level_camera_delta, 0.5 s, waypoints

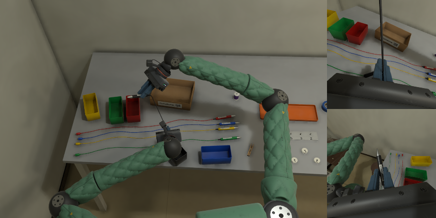R -164 1224 982, -71 57 -41, -51 0 86, 13. L -66 1438 935, -11 56 82, 99 -1 14, 1. Camera 2349, -5 81 59, 100 6 0

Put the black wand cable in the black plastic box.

R501501501500500500488 L501501500499500500499
